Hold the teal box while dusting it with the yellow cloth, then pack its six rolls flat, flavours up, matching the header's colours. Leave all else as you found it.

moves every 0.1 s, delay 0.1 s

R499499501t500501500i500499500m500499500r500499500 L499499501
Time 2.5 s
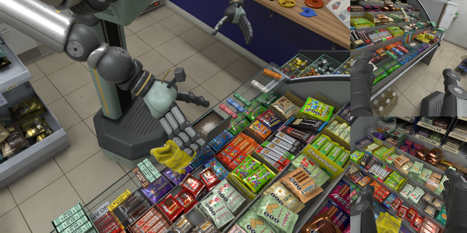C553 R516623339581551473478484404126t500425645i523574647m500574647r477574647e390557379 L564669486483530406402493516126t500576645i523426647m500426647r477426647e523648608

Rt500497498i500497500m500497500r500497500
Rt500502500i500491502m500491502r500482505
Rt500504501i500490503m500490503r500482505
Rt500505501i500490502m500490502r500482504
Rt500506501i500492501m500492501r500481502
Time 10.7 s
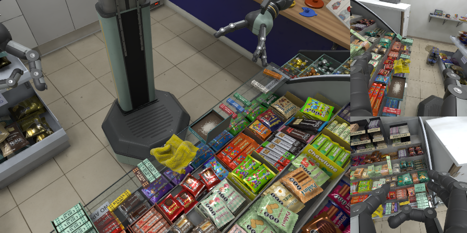C553 R431585326552552433418508443069t500455645i523543647m500543647r477478597e346518428 L551630418433532433428493569126t500576645i523426647m500426647r477397629e586608542

R511508508521519475500 L502506500501500498500
R512508508522520475500 L502508500501501498500
R512509509523520475500 L502510499501501498500
R513510509523520475500 L503510498501501498500
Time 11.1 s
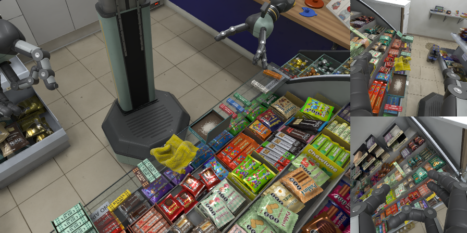C553 R436588329554554435418552476069t500455645i523543647m500543647r477478597e344524425 L552633417433534434429494570126t500576645i523426647m500426647r477397629e587608540

R513510508523521475500 L503511499501501497500
R512510508523521475500 L503512499501500497500
R512511509523520475500 L503514499501500497500
R512512509523520476500 L503515499501501498500
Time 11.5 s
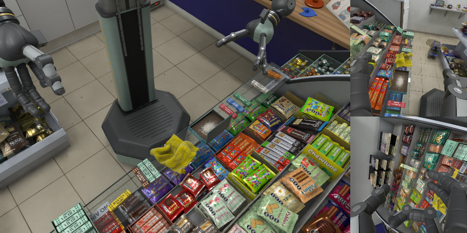C553 R441593332555555437444580522069t500455645i523543647m500543647r477478597e343530420 L553639416434538435429496570126t500576645i523426647m500426647r477397629e588609538

R513513509524521476500 L503516499501501498500
R513512508523521477500 L503515498501500497500
R512513509523521477500 L503516499502500497500
R512515510524522477500 L502516499501501498500
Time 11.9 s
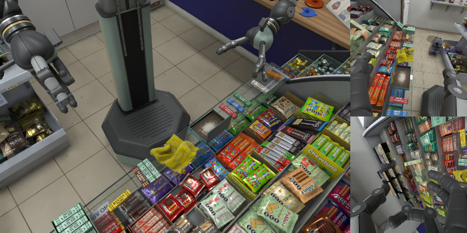C553 R447599336556557440487578562069t500455645i523543647m500543647r477478597e343537415 L555646415434541437430497571126t500576645i523426647m500426647r477397629e587610535

R513515510524521477500 L502516499501501498500
R513515509524521477500 L502516499501501498500
R513516509525521478500 L502516500501500498500
R513517509525521478500 L503516499501500498500
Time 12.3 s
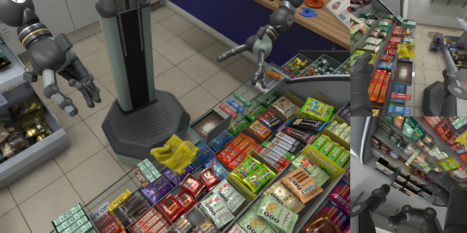C553 R453606339558558443534547582069t500455645i523543647m500543647r477478597e343545410 L556654414435544439431498572126t500576645i523426647m500426647r477397629e587612532

R513517509524522478500 L502516500501501498500
R513518509524522479500 L502515499501501498500
R514519509525522479500 L502516499501500498500
R514520509526523479500 L502516499501500498500
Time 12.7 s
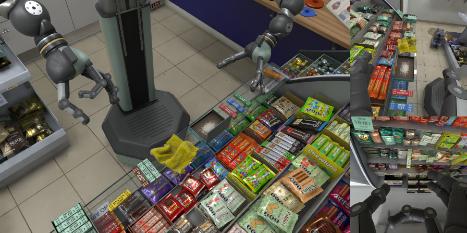C553 R459614343559559446568499574069t500455645i523543647m500543647r477478597e345555405 L557661414435547440432499573126t500576645i523426647m500426647r477397629e587613530

R514521510526523479500 L502517500
R514522510525522480500 L502516500501501498500
R514522510525522481500 L502516499
R515523511526523480500 L502516499501500498500
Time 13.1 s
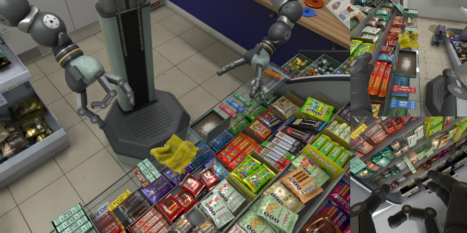C553 R466624346561561449580453538069t500455645i523543647m500543647r477478597e348566401 L558668413436550441432499573126t500576645i523426647m500426647r477397629e586615527

R515525510526523480500 L502517500
R514525510525523481500 L502516500501500499500
R514526511525523482500 L501515499501501498500
R516528511526523482500 L501515499
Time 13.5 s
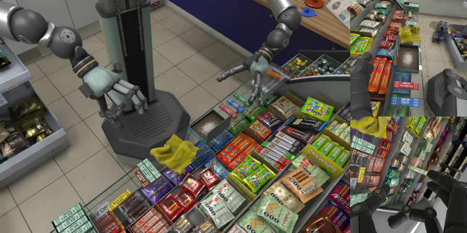C553 R472635350562562452565425487069t500455645i523543647m500543647r477478597e352578398 L559676412437551442432499574126t500576645i523426647m500426647r477397629e585617524

R516529510526523482500 L502515500501500499500
R516531511527523483500 L502514500501500499500
R516532511526523483500 L501512500
R517534511526523483500 L501511500501500499500
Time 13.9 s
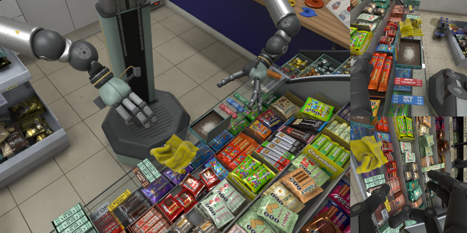C553 R480648355563564456531427438069t500455645i523543647m500543647r477478597e358592398 L559683412437553444433500574126t500576645i523426647m500426647r477397629e584618521

R517536512527523484500 L501510500
R518538512527524485500 L500509501500500499500
R519541513527524485500 L500508500500500499500
R519540512524521486500 L500506500
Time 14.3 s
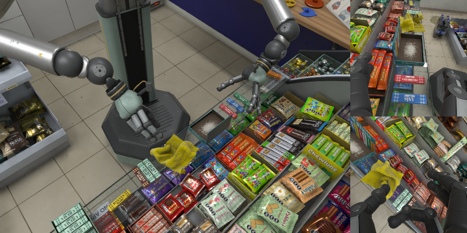C553 R488665359564566460488457410069t500455645i523543647m500543647r477478597e365608403 L560688411438555444433500574126t500576645i523426647m500426647r477397629e583619519

R517539512521518488500 L501505500
R514533510517514492500e518523512 L501504501501500499500
R511526508512510495500e516517508 L500503500
R507517504506505497500 L499502500
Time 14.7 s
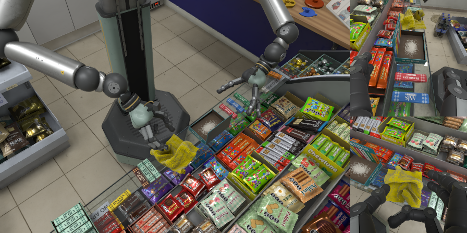C553 R495682364565567464458492410069t500455645i523543647m500543647r477478597e373622410 L560691411438556445433500575126t500576645i523426647m500426647r477397629e583620517

R504511504503502498500 L499501501
hold
hold
R499499500500500500500
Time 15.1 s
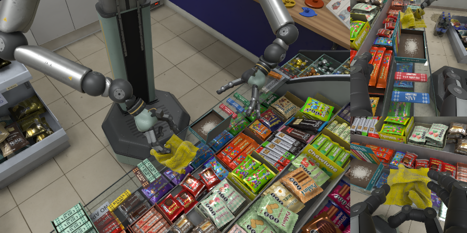C553 R498687365566567465453500412069t500455645i523543647m500543647r477478597e376625412 L560691411438556445433500575126t500576645i523426647m500426647r477397629e583620517

hold
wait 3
L499498501
hold
hold
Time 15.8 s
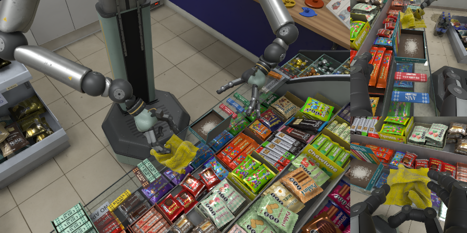C553 R498687365566567465453500412069t500455645i523543647m500543647r477478597e376625412 L560691411438556445433500575126t500576645i523426647m500426647r477397629e583620517

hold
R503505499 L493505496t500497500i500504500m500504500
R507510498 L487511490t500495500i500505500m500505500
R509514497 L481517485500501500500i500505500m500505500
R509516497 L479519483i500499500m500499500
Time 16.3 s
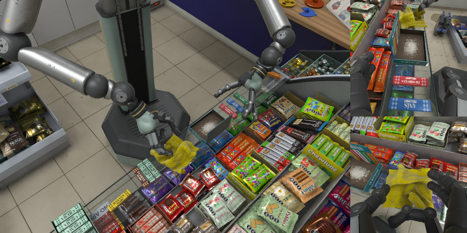C553 R500690364566567465453500412069t500455645i523543647m500543647r477478597e378627412 L556695408438556445434500575124t500572645i523430647m500430647r477397629e581622515

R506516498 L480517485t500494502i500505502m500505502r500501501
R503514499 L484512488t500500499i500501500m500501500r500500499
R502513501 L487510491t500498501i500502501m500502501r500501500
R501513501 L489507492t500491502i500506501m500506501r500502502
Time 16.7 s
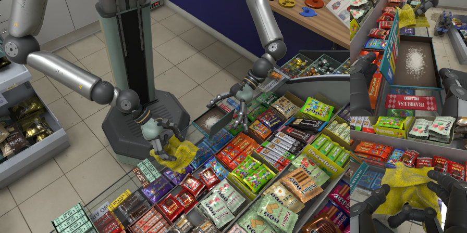C553 R502697363566567465453500412069t500455645i523543647m500543647r477478597e383630413 L549701402437556446434500575118t500569646i523433648m500433648r477398630e576626507

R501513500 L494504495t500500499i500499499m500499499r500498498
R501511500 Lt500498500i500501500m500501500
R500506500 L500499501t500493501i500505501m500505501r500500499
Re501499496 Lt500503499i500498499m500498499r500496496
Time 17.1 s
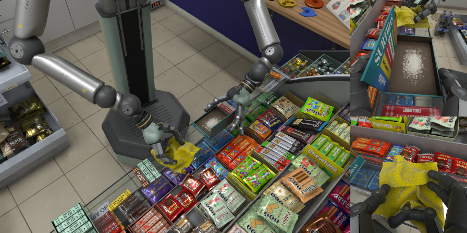C553 R503703363566567465453500412069t500455645i523543647m500543647r477478597e386632414 L546704400437556446434500575114t500566646i523434648m500434648r477401632e574627504

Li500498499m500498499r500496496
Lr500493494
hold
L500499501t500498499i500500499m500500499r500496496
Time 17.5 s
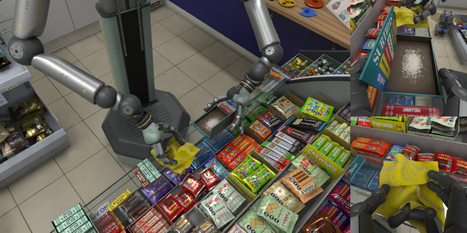C553 R503703363566567465453500412069t500455645i523543647m500543647r477478597e386631414 L546703400437556446434500575117t500568645i523434647m500434647r477400632e575628504

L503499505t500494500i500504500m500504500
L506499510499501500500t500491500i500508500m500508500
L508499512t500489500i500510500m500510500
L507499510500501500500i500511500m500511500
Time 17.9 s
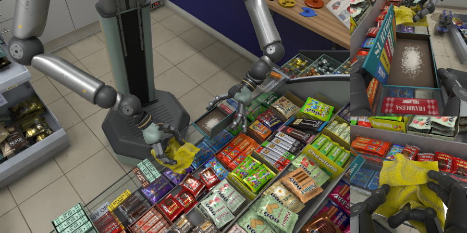C553 R503703363566567465453500412069t500455645i523543647m500543647r477478597e386631414 L548703403437556446435500576106t500562645i523439647m500439647r477398629e575627506

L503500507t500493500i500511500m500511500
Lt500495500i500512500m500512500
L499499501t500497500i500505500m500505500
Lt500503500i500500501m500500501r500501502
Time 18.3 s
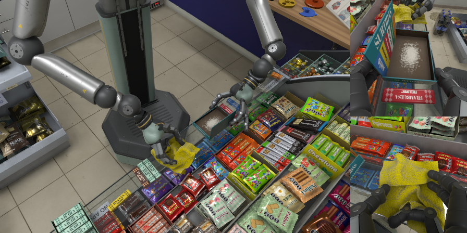C553 R503703363566567465453500412069t500455645i523543647m500543647r477478597e386631414 L550704405437556446435500576090t500556645i523449647m500449647r477397629e576626507

Rt500510500i500492500m500492500 Li500499500m500499500r500503503
Rt500520501i500489501m500489501 Lt500498500i500503500m500503500r500504504
Rt500523499i500483498m500483498 Lm500505499r500506505
Rt500522498i500483497m500484498 Li500504500m500504500
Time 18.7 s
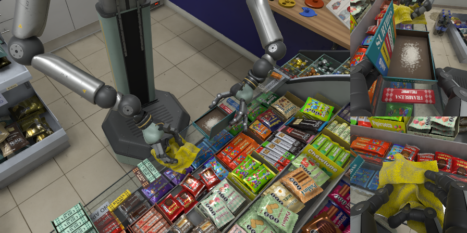C553 R503703363566567465453500412052t500466646i523535647m500536647r477478597e386631414 L550703405437556446435500576091t500558645i523450647m500450647r477400631e576626507

Rt500522496i500483496m500484497 Lt500497500i500504500r500502502
Rt500521496i500484495m500487498 Lr500502502
Rt500520495i500484494m500487498
Ri500485493m500488497 Li500503500m500503500r500500499
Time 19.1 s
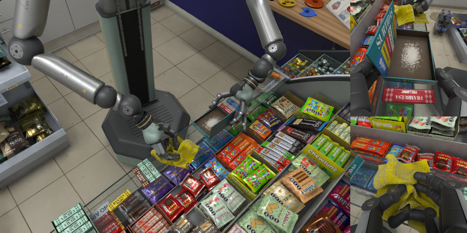C553 R503703363566567465453500412015t500487643i523518643m500520644r477478597e386631414 L550703405437556446435500576090t500558645i523451647m500450647r477403634e576626507

Ri500485492m500488497
Ri500486492m500488497
Ri500487491
Ri500488491m500487496
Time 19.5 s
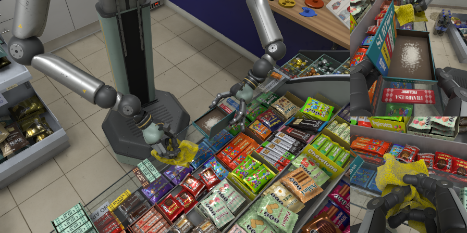C553 R503703363566567465453500412000t500496642i523498633m500513644r477478597e386631414 L550703405437556446435500576090t500558645i523451647m500451647r477407637e576626507

Ri500490492m500487495
Rt500508494m500487495
Rt500507495i500496498m500487495
hold
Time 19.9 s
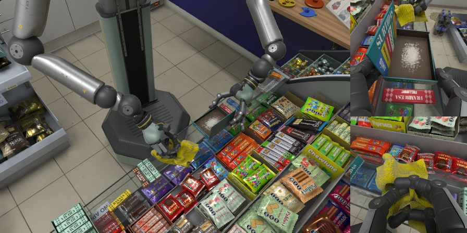C553 R503703363566567465453500412000t500494642i523487625m500511644r477478597e386631414 L550703405437556446435500576090t500558645i523451647m500451647r477407637e576626507

hold
Rt500508495m500487495
R499494501
R499486501t500509495
R500475501
R501463502
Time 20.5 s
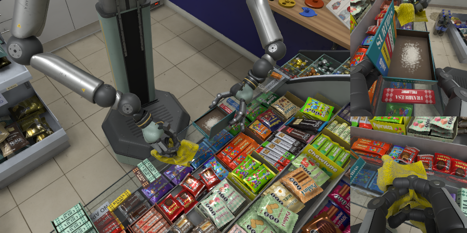C553 R503700363566567465453500412000t500493641i523486625m500510644r477478597e385631413 L550703405437556446435500576090t500558645i523451647m500451647r477407637e576626507

R507459508501501501500
R518465518501502502500e508501495
R528475528501503503500e520509500
R533488534502503503500e529515506
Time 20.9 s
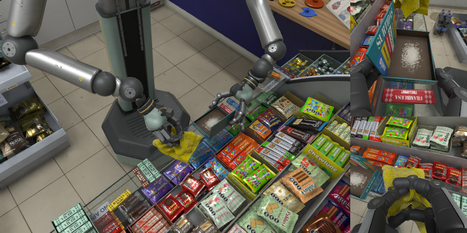C553 R507685367564568465452500412000t500493641i523486625m500510644r477478597e384629411 L550703405437556446435500576090t500558645i523451647m500451647r477407637e576626507

R535497537502503503500e534518509
R536499538502503504500e538517510
R535500537502503504500e540514509
R535501537502504504500e542511506
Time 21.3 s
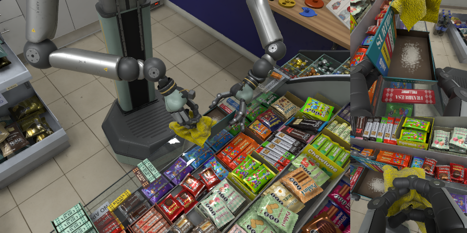C553 R522682382559572464448500415000t500493641i523486625m500510644r477478597e398636415 L550703405437556446435500576090t500558645i523451647m500451647r477407637e576626507

R531506531503503506500e543510508
R526512523506502509500e543510515
R518518512508502511500
R510523503508501512500
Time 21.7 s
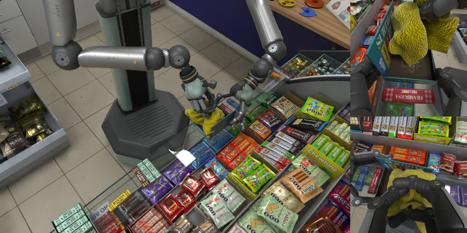C553 R536686395550580466444500417000t500493641i523486625m500510644r477478597e416641419 L550703405437556446435500576090t500558645i523451647m500451647r477407637e576626507

R505524499508500512500
R502521498506500509500
R501517498504500506500
R500514498503500504500
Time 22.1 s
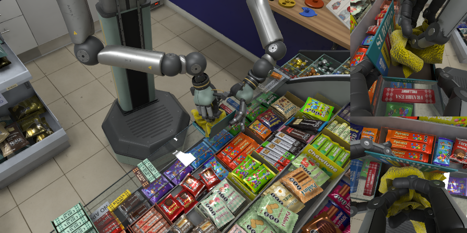C553 R539695396536590475443500418000t500493641i523486625m500510644r477478597e430643427 L550703405437556446435500576090t500558645i523451647m500451647r477407637e576626507

R500510499502500503500 Lt500496501i500504500m500504500
hold
hold
hold
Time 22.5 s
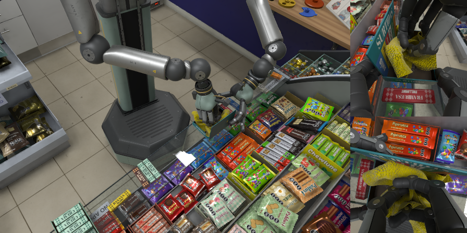C553 R540701396531593478443500418000t500493641i523486625m500510644r477478597e434643428 L550703405437556446435500576090t500558645i523451647m500451647r477407637e576626507

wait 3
R499501500
hold
R498501500
R499500501
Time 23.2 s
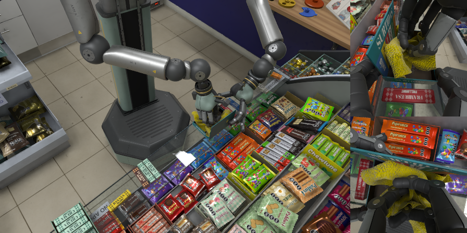C553 R540701395531593478443500418000t500493641i523486625m500510644r477478597e434643428 L550703405437556446435500576090t500558645i523451647m500451647r477407637e576626507

R503501504
R508501508
R510501510
R509502510
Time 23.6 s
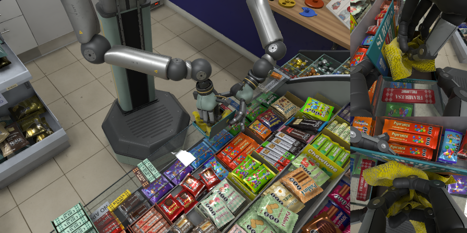C553 R541702397531593478443500418000t500493641i523486625m500510644r477478597e435642428 L550703405437556446435500576090t500558645i523451647m500451647r477407637e576626507

R504502505
R499502500
R493502494
R489502492
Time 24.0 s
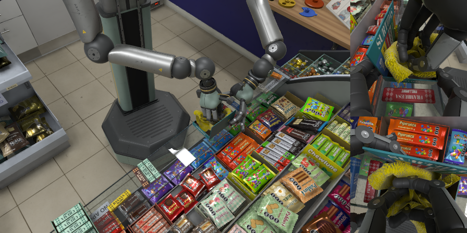C553 R544703399531593478443500418000t500493641i523486625m500510644r477478597e437642428 L550703405437556446435500576090t500558645i523451647m500451647r477407637e576626507

R487501491
R486502490
R487502490
R488502491
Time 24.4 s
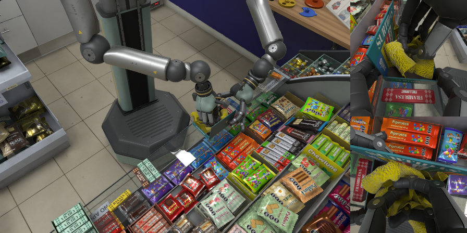C553 R540703395531592478443500418000t500493641i523486625m500510644r477478597e433643428 L550703405437556446435500576090t500558645i523451647m500451647r477407637e576626507

R495503498
R502503505
R507502509
R511502511
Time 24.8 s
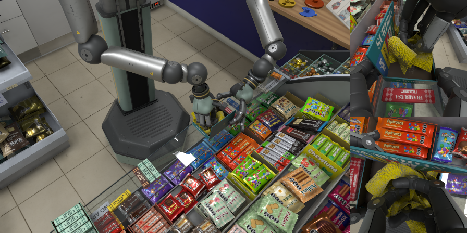C553 R538704394531592478443500418000t500494641i523486625m500510644r477478597e432643428 L550703405437556446435500576090t500558645i523451647m500451647r477407637e576626507

R511502511
R510502511
R510502511
R509502510
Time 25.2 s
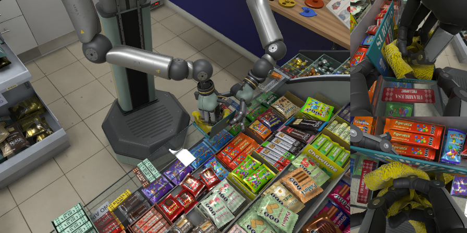C553 R543704398531593478443499418000t500494641i523486625m500510644r477478597e436642429 L550704405437556446435500576090t500558645i523451647m500451647r477407637e576626507

R505502507
hold
hold
hold
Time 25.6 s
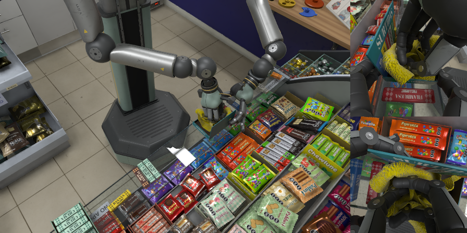C553 R545704400531593478443499418000t500494641i523486625m500510644r477478597e439642429 L550703405437556446435500576090t500558645i523451647m500451647r477407637e576626507

R498492502499500498500
R496484503497499495500
R494472502494499490500
R491463501493500487500
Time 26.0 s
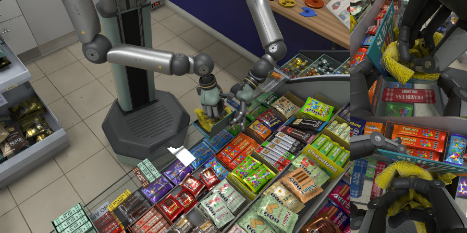C553 R545699401536590475444499417000t500494641i523486625m500510644r477478597e435642428 L550703405437556446435500576090t500558645i523451647m500451647r477407637e576626507

R484463495492501487500
R477468486492502488500e460492473
R470481474494502491500e459491477
R467494467496503494500
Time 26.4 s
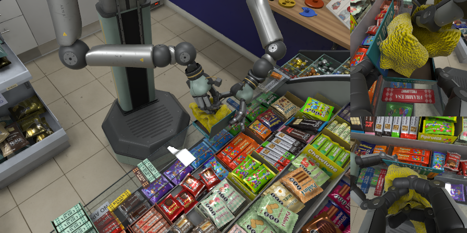C553 R537684396551578464442500418000t500494641i523486625m500510644r477478597e419641419 L550703405437556446435500576090t500558645i523451647m500451647r477407637e576626507

R465501465496504495500
R465502465497503496500
R464502464497503496500e467491495
R465503465497504496500e469489493
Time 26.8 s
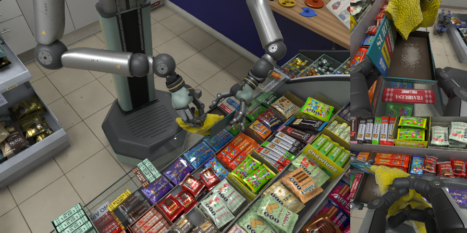C553 R524684382554573458439500421000t500494641i523486625m500510644r477478597e403638416 L550703405437556446435500576090t500558645i523451647m500451647r477407637e576626507

R467502466497504496500e472489495
R469502469497503497500e475489496
R477501477498502498500
R485501485499502499500
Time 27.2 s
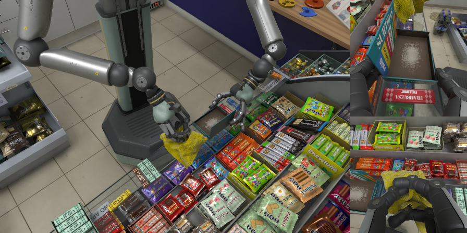C553 R508685366555568452434500425000t500494641i523486625m500510644r477478597e389633414 L550703405437556446435500576090t500558645i523451647m500451647r477407637e576626507

R492500493499501499500
R498499499
hold
hold
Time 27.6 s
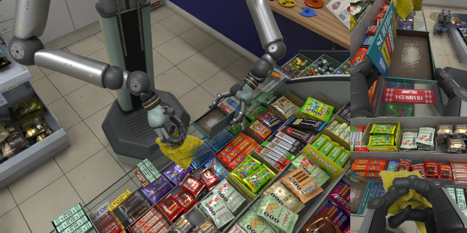C553 R506685363556567451434500425000t500494641i523486625m500510644r477478597e386631413 L550703405437556446435500576090t500558645i523451647m500451647r477407637e576626507

hold
hold
hold
hold
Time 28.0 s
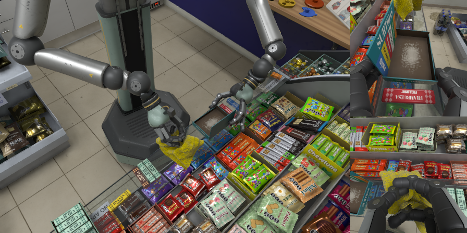C553 R506685363556567451434500425000t500494641i523486625m500510644r477478597e386631413 L550703405437556446435500576090t500558645i523451647m500451647r477407637e576626507

hold
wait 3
R504499507501500501500
R511498514501499501500
R519497522501498502500
